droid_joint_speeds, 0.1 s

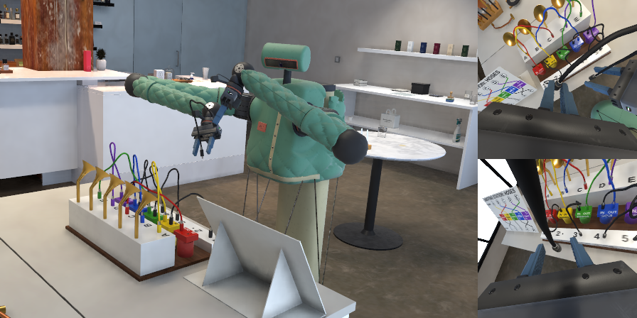R joints 101 33 -96 135 -134 65 -82, 616 90 302, 61 48 -63, 41 -87 -27, 50. L joints 91 52 -61 132 -101 102 -152, 629 181 439, 53 -6 -84, -64 -69 -35, 13. Torso joints 612. Base. Camera 1855 1626 780, -66 -71 -25, -74 67 6

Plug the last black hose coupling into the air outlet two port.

[0.01, 0.01, 0.00, 0.00, 0.02, 0.00, -0.01, 0.91, 0.00, 0.00, 0.00, 0.00, 0.00, 0.00, 0.00, 1.00, 0.000, 0.000, 0.000, 0.00]
